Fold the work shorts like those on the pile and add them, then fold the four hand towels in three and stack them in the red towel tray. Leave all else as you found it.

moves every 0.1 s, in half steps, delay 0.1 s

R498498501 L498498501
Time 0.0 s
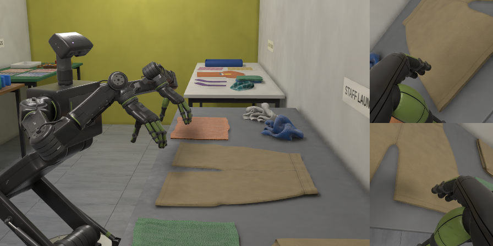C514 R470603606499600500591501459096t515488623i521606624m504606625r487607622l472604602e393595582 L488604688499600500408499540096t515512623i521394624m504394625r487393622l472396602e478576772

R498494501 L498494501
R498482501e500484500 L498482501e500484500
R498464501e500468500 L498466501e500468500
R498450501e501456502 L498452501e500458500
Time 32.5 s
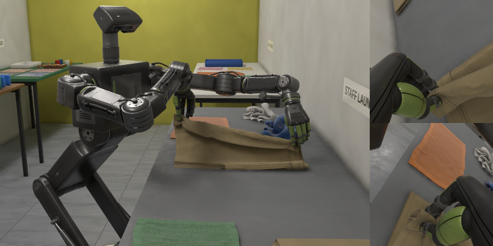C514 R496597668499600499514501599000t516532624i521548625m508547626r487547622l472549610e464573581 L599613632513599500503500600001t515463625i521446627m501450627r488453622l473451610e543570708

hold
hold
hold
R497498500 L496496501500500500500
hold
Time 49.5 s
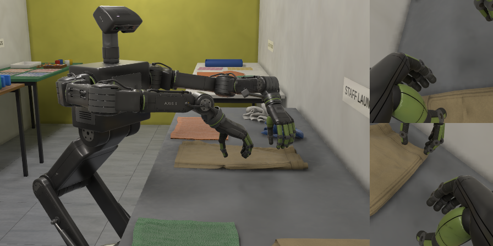C514 R543611593505598517600494507043t515518625i521576625m504576625r488577622l472579609e444556562 L580612621495600495463503593044t515482625i521424625m504423626r488424622l472421609e543573713

R525504444497518500500 L489502441497488503500
R524504451497516500500 L490502445497490503500
R523504454498516501500 L491502450497490503500
R522502458498514501500 L492502454497492503500
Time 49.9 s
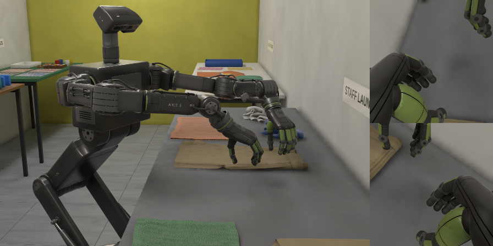C514 R549613580506599515600495494043t515518625i521576625m504576625r488577622l472579609e447558564 L578613608493600493455504589044t515482625i521424625m504423626r488424622l472421609e542573702

R521502463497512500500 L492500457497492500500
R518504466497512500500 L493500461497492500500
R516504470499512498500 L491500465498494501500
R513502473500510500500 L491502468498494501500
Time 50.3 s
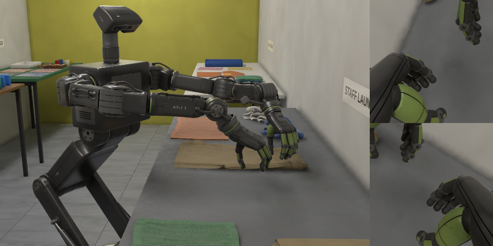C514 R554614572507599513599495485043t515518625i521576625m504576625r488577622l472579609e451559566 L577613599493599491450504586044t515482625i521424625m504423626r488424622l472421609e539573694

R513500475498508501500 L492500470498494501500
R513500478497508500500 L493500474498496501500
R511502482499506498500 L495500478497496500500
R505500490500504500500 L495500485
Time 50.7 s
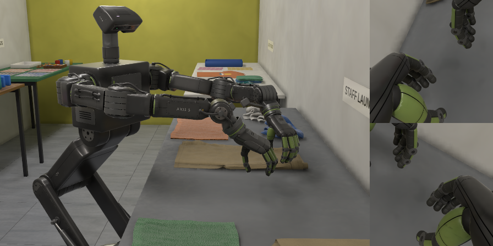C514 R557615567508599512598495478043t515518625i521576625m504576625r488577622l472579609e454561569 L576614592492599489446505584044t515482625i521424625m504423626r488424622l472421609e537573688

hold
R498496501
L498496504
R497498503
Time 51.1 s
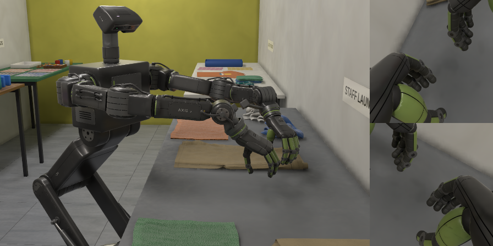C514 R558615565507599512597495477043t515518625i521576625m504576625r488577622l472579609e454561569 L575614591492599489446505584044t515482625i521424625m504423626r488424622l472421609e537573687

hold
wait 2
R498496501
R500496503 L498498504
R500496503
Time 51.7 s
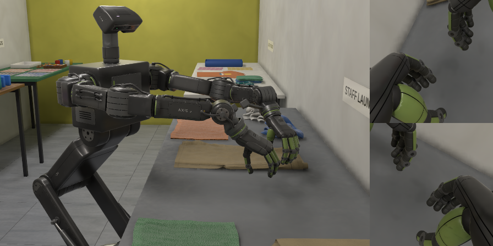C514 R558615566507599512597495477043t515518625i521576625m504576625r488577622l472579609e455561569 L576614591492599489446505584044t515482625i521424625m504423626r488424622l472421609e537573688

hold
hold
B500500501
B501498508
B503494520
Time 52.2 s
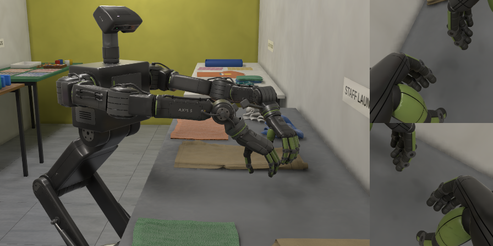C514 R559615566507599512597495478043t515518625i521576625m504576625r488577622l472579609e456561570 L576614592492599489445505583044t515482625i521424625m504423626r488424622l472421609e537573688

B505489535
B508485547
B510482558
B511480566
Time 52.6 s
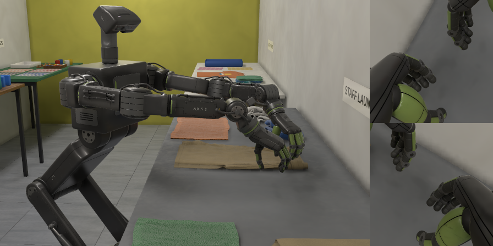C514 R572615579506599513600495492043t515518625i521576625m504576625r488577622l472579609e470561568 L586614607494599488434505575044t515482625i521424625m504423626r488424622l472421609e534573697

B511480571
B512479573
B512479572
B511480566
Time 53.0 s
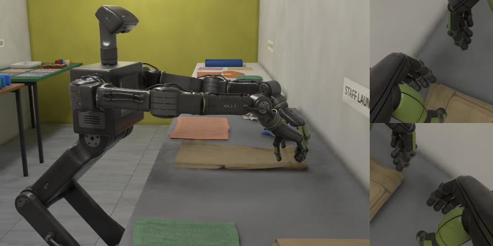C514 R590615603503599514599496513043t515518625i521576625m504576625r488577622l472579609e492561570 L597614633497599487419505559044t515482625i521424625m504423626r488424622l472421609e527573710

B510482560
B508485550
B506489537
B504493524
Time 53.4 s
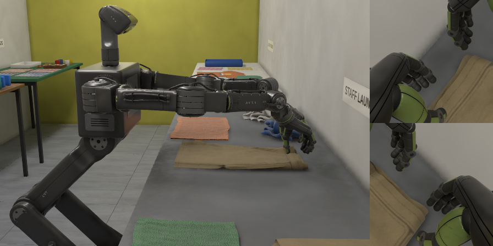C514 R599615622500599514596496529043t515518625i521576625m504576625r488577622l472579609e507561574 L601614652499599486411505546044t515482625i521424625m504423626r488424622l472421609e520573718

L497496503
hold
hold
hold
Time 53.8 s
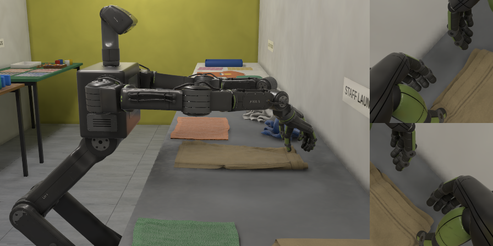C514 R600615624500599514595495530043t515518625i521576625m504576625r488577622l472579609e509561575 L602614655499599486411505544044t515482625i521424625m504423626r488424622l472421609e519573718

hold
hold
R497506500 L497506500
R497514500 L496516501
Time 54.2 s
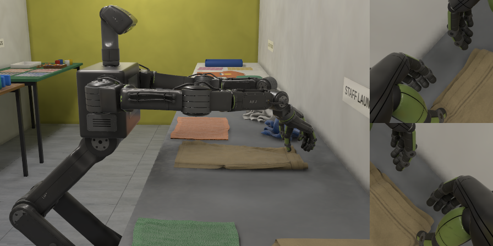C514 R600615624500599514595495530043t515518625i521576625m504576625r488577622l472579609e509561575 L602615655499599486411505544044t515482625i521424625m504423626r488424622l472421609e519573718

R497526500 L496528501
R499534498 L497536500
R499540498499502498500 L496540498
R497538500 L496540498
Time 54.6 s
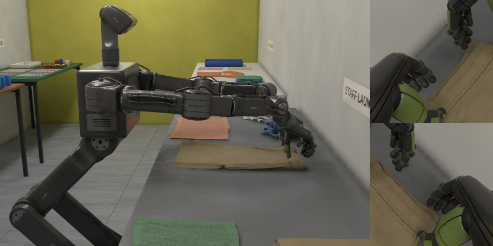C514 R600623624500599514595495530043t515518625i521576625m504576625r488577622l472579609e509565575 L601623655499599486411505544044t515482625i521424625m504423626r488424622l472421609e519577718

R497530500 L496530498
R496518498 L497520500
R497508500 L497508500
hold
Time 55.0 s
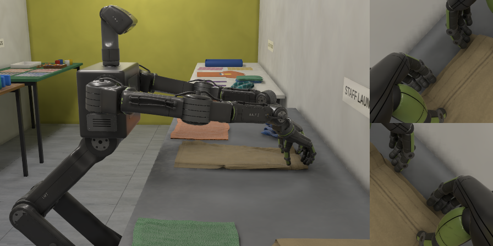C514 R600628623501599514595495529043t515518625i521576625m504576625r488577622l472579609e509568576 L601628655499599486411505544044t515482625i521424625m504423626r488424622l472421609e518580717

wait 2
R497498500 L498498501
R496502501 L497502500
R496504501t500499499 L496504498
R497506500 L497506500
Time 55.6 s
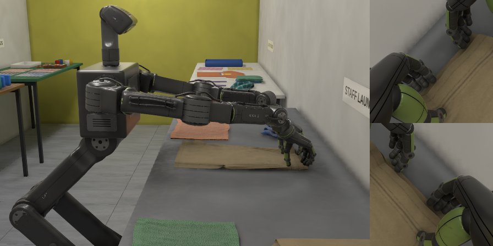C514 R600629624501599514595495529043t515518624i521576625m504576625r488577622l472579609e509569576 L601629654499599486411505544044t515482625i521424625m504423626r488424622l472421609e518580717

R498506501 L497506500
R497506503 L497506500
R496504501 L499504498
R496504501t500499501 L499506498
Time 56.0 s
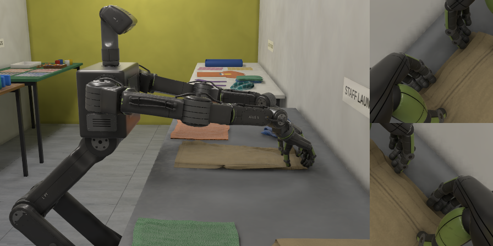C514 R600630624501599514595495529043t515517624i521576625m504576625r488577622l472579609e509570577 L601630654499599486411505544044t515483625i521424625m504423626r488424622l472421609e518581716

R497506500
R498506501 L496506498
hold
hold
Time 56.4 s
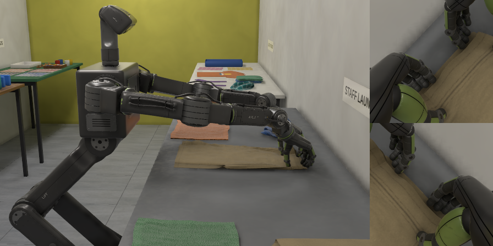C514 R600630624501599514595495529044t515517624i521576625m504576625r488577622l472579609e509570577 L601630654499599486411505544044t514483624i521424625m504423626r488424622l472421609e518581716

Lt501500500
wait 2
R494508500t500505500i500495500m500495500r500495500l500494500 L497506500t501495500i500505500m500506500r500506500l500506500
L496508501
R492508499m500495500r500495500l500494500 L493508501i500505500r500506500l500506500
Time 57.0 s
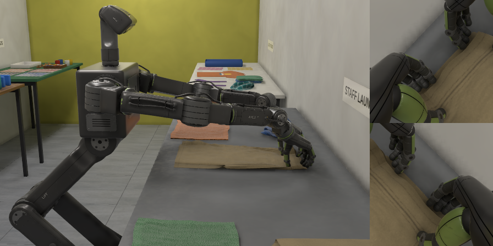C514 R600630624501599514595495529038t515519624i521573625m504572626r488574622l472574609e509570577 L601630654499599486411505544039t515481624i521427626m504427626r488428622l472425609e518581716

R492508499t500504500i500496500m500494500r500495500l500495500 L493508501t500496500i500505500m500506500r500506500l500505500
R493508501t501504500i500496500r500495500l500495500 L493508501t500496500i500505500m500506500r500506500l500505500
R493508498t501504500i500496500m500494500r500495500l500495500 L491508502t501496500i500506500m500506500r500506500l501505500
R492508499t501504500i500495500m500494499r500495500l500495500 Lt501495500i500506500m500506499r500506499l501505500
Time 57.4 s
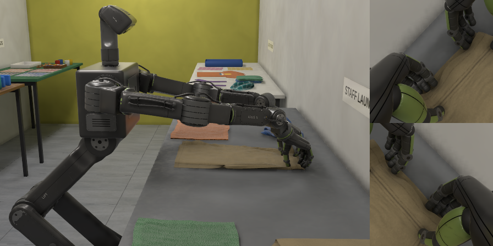C514 R599630624501599514595495529030t514523624i521569625m504568626r488568622l472568609e509569575 L600630654499599486411505544029t514477624i521432626m504433626r488435622l472431609e518581718

R492508499t501504500i500495500m500494499r500495500l500495500 L491508502i500506500m500507499r500506499l500505500
R492508499t500504500i500495500m500494499r500495500l500495500 L491508502t501496500i500506499r500506500l500505500
R490508498t500505500i500495500m500494500r500495500l500495500 L493508504t501495500i500507500m500506500r500505500l500505500
Rt500499500i500495500m500495500r500494500l500495500 L491508502i500506500m500505500r500505500l500505500
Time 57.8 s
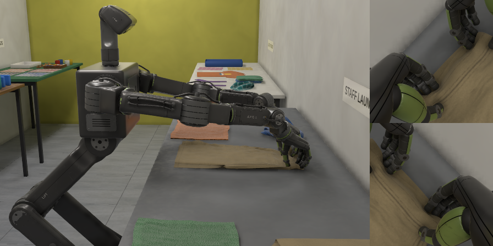C514 R597630624501599514595495529022t514526624i521564626m504563626r487563622l472562609e508569574 L599630655499599486411506544019t514473624i521439626m504439626r487441622l472437609e517582719

R492510497i500494500m500494500r500494500l500495500 L491510502t501495500i500506500m500506500r500506500l500505500
R492510497500500500500i500494500m500494499r500493499l500495500 L493510504t501495500i500508499m501507499r500505500l500505500
R490508495t500499500i500494499m500494499r500493499l501495500 L491510505t501495500i500508499m501507499r500506500l500505500
R490510495i500493499m500494499r500493499l501495500 L491510505t500494500i500508499m500507499r500506499l500505500
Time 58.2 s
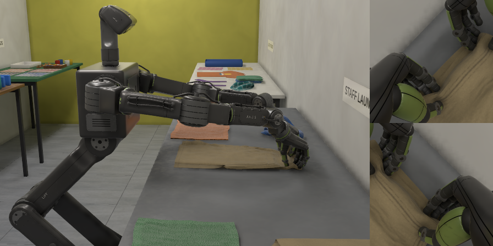C514 R597630624502599514595494530018t515524624i521558626m504558626r487557622l472556609e508569573 L598630655500599486411506545011t515469625i522443627m504444626r487447622l472444609e517582720

R490510495i500494499m500494499r500494499l500495500 L491510505t500494500i499505499m500507499r500506499l500505500
R492510494i500495500m500494500r500493499l500495500 Lt500496500i499503499m500507499l500505500
Ri500495500m500494500r500493499l500496500 L494512505t500492498i499508497m500505498l500504500
R495510494i500494499m500499499r501493499 Lt502479493i499516495m501508496
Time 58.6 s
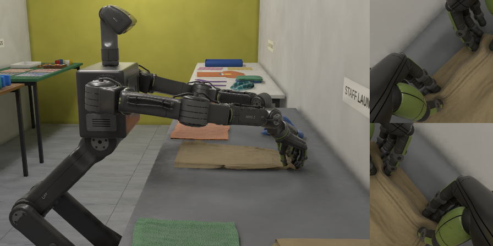C514 R596630624502599515595494530015t516523624i521553626m504554626r487552622l472550609e508569572 L597630655500599485411506545007t515468625i521444627m504446627r487452621l472450609e517582721

Rt499504500m500498499 Lt503468487i498522492m501511494
Rt500517497i499492497m501494498 Lt503467485i497522491m501512494
Rt502529492i498487494m501491497 Li497522490m501512494
Rt503536486i498482491m501489495 Lt503468485m501512494
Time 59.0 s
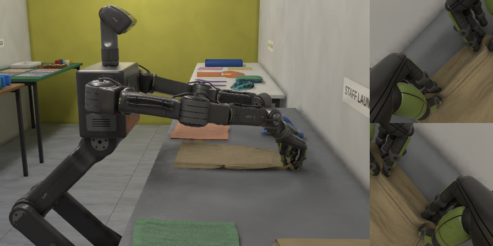C514 R596630624502599515595494530004t517531624i520549625m504551625r487549622l472549609e507569572 L597630654500599485411506545000t517462624i522448626m504448626r487453621l472451609e517582721

Rt502531487i498482492m500489495
Li497522490
Ri498480491 Lt503469485m502512494
Rt501532487m503490496
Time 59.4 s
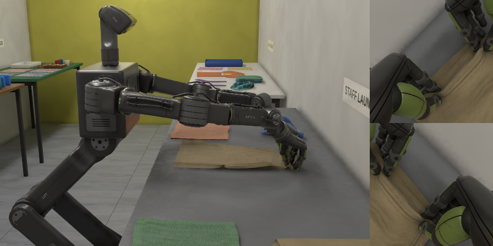C514 R596630624502599515595494530001t518532624i522549625m502548625r488548622l472549609e507569572 L597630654500599485411506545000t517462624i522447626m503448626r487453621l472451609e517582721

R495506494t501533486 L497506508
R492498494 L492500507
R489486496497500497500m498490495 L490486506502500499500
R485470497498500494500 L487470506502500496500
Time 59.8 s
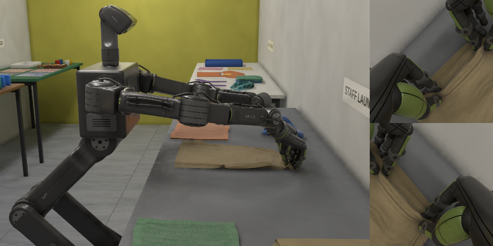C514 R595629624502599514595494530001t518532624i522549625m508548626r488547622l472549609e507567570 L596629655500599486411506545000t517462624i522447626m505449626r487453621l472451609e517582723

R482456497498502494500 L484458506500498494500
R482452497498502494500 L483452504500498494500
R483460499499500496500 L485458505500500494500
R487470498500500497500 L490468503502500496500
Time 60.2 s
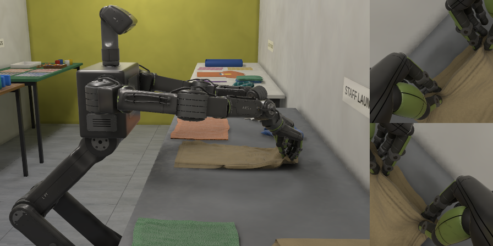C514 R592621624506599513595490529001t518532624i522549625m508548626r488547621l472549609e506563566 L594621655503599486411509544000t517462624i522447626m505449626r487453621l472451609e516580727

R493480498499500498500 L494480502
R497490497499500498500 L497490503
R497496497
hold
hold
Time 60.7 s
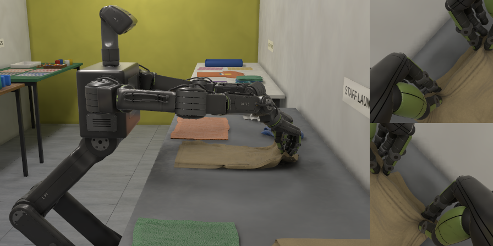C514 R591618624507599513595489530001t518532624i522549625m508548626r488547621l472549609e505561564 L593618655504599486411510544000t517462624i522447626m505449626r487453621l472451609e516579728

R502504496 L501504502
R505514496500500503500 L504512502
R509524495500500506500 L510522502500500503500
R512528495500500506500 L513526500500500506500
R512528495500502506500 L514528498500500506500
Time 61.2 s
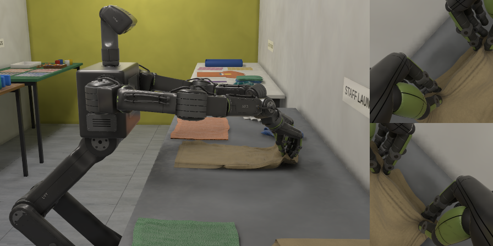C514 R593621624505599513595491530001t518532624i522549625m508548626r488547621l472549609e506563566 L594621655504599486411509544000t517462624i522447626m505449626r487453621l472451609e516580727

R510526494502502506500 L513524497500500506500
R504518489501500504500e506514513 L509518492
R498512483e501506502 L505510485
R496504480e496502493 L501504483
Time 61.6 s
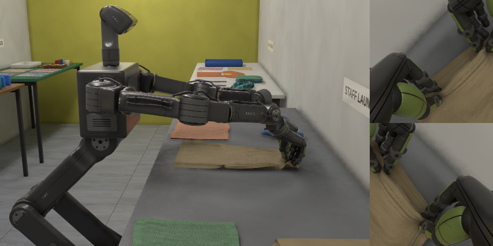C514 R595627623501599514595495529001t518532624i522549625m508548626r488547621l472549609e507567569 L597627653499599486410506544000t517462624i522447626m505449626r487453621l472451609e517582720

R496500480 L500500484
R497498487
L499500498
hold
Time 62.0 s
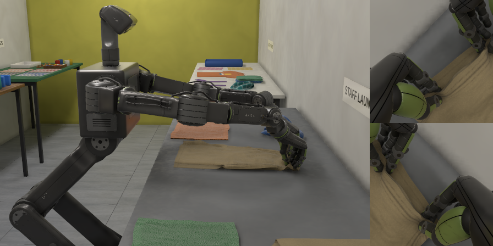C514 R594628620501599514595495529001t518532624i522549625m508548626r488547621l472549609e506567568 L598628650500599486411506544000t517462624i522447626m505449626r487453621l472451609e518581718

hold
R502496499t501532487i497481491r500501500 L500498503t502470485
Rt499520493i499493497m496500498r499510502l497509502 L503498503t501483493i498509496m499500498r499491502l497492502
R503498500t497495500i500517502m496519501r498524503l497522503 L504498502501500502500t499509500i499487501m499483501r498476503l498479503
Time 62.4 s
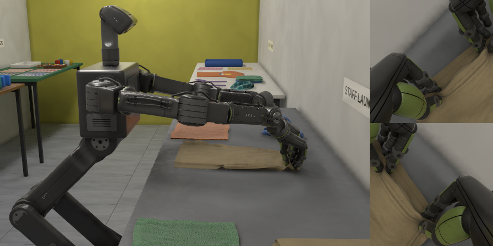C514 R595628620501599514595495529001t518533624i522550626m507548626r488549622l472550610e506567568 L598628650500599486410506544000t517462624i522447627m505448626r487451622l471449610e518581717

R504498499t497477500i500533500m497535500r499534501l500535500 L504496502t498528501i500470500m499471500r499464501l499468501
R506498500t497471501i500536500m499531500r500524499l501525499 L503496500t499533501i499469498m500469499r501475499l502474499
R503498503t498477500i499522498m500517499r502512498l501515498 L502496499t499526500r502488498l502484498
R501498504t499491500i499508499m500508499r501508498l502508498 L503498500t500510499i499491498m500491499r502493498l502491498
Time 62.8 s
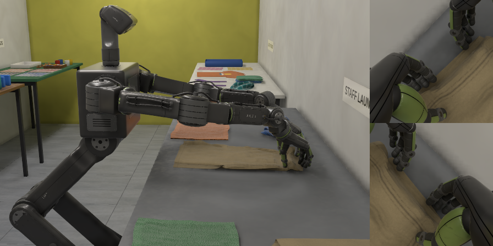C514 R597628620501599513595495529059t515509625i522585626m504582626r487580623l471583610e507568570 L599628650499599486410505544059t515490625i521416625m504416626r487419622l471417611e518581716

R503498503t500499500 L504498502i500498500m500498500
R505498503 L504496499t500499500l501497499
R505496503 L504496499
R504496502 L504498502i500501500
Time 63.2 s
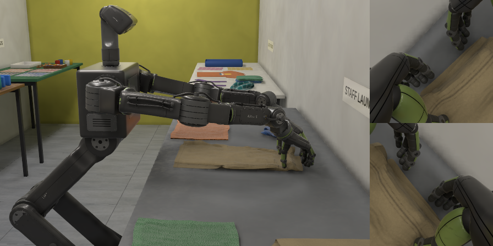C514 R598628620501599513596495529063t515508625i521586626m504586626r487586621l472588609e507568572 L601628651499599486410505544063t515492624i521414625m504414625r488414621l472412609e518580714

R504496502 L503498500
R504498502 L503496500
R504498502 L503496500
R504496502 L504498502
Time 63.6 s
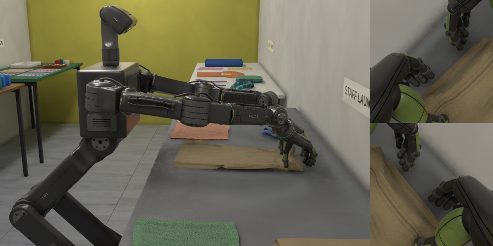C514 R599628620501599513595495529063t515508625i521586626m504586626r487586621l472588609e508569574 L602628650499599486411505544063t515492624i521415625m504414625r488414621l472412609e519580712

R504496502 L504498502
R503498503 L503498500
R503498503 L503498500
R501496502 L503498500
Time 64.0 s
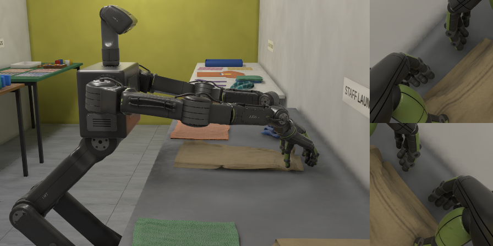C514 R601628621501599513595495529063t515508625i521586626m504586626r487586621l472588609e509569575 L604628651499599486410505544063t515492624i521415625m504414625r488414621l472412609e519580711

R503496500 L501498502
hold
L498496501
hold
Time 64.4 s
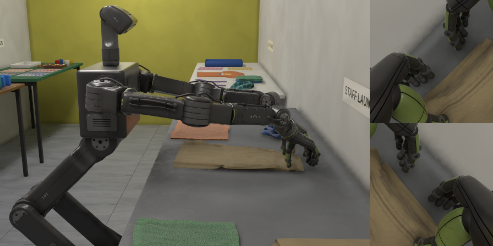C514 R602628621501599514595495529063t515508625i521586626m504586626r487586621l472588609e509570577 L604628651499599486411505544063t515492624i521415625m504414625r488414621l472412609e519579709

hold
R493500501 L494498500
R487500500502498499500 L490500498
R483500502 L486502499
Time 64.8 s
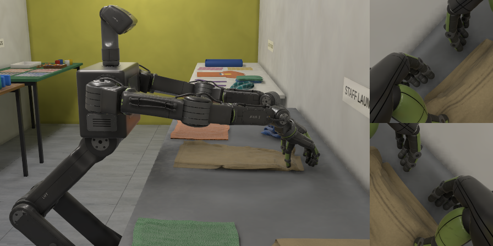C514 R601628621501599514595495530063t515508625i521586626m504586626r487586621l472588609e509570575 L604628650499599486410505544063t515492624i521415625m504414625r488414621l472412609e519580710

R482500500 L485500497
R483500502 L486500499
R486500502 L490500498
hold
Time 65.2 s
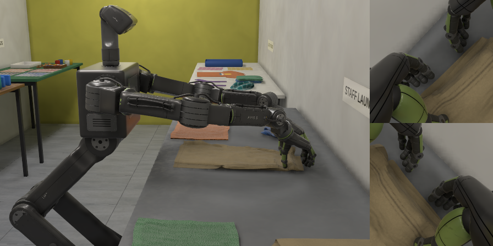C514 R598629621501599514595494530062t515508625i521586626m504586626r487586621l472588609e507569572 L602629650499599486410505544063t515492624i521415625m504414625r488414621l472412609e519581712

hold
L496496501
hold
hold
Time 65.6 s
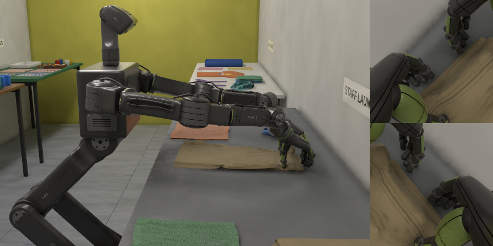C514 R598629621501599514595494530062t515508625i521586626m504586626r487586621l472588609e507569571 L601629650499599486410505544063t515492624i521415625m504414625r488414621l472412609e519581712

hold
R496500501 L497500500
R496504501 L497504500
R497506500 L497506500
R498506501 L497506500
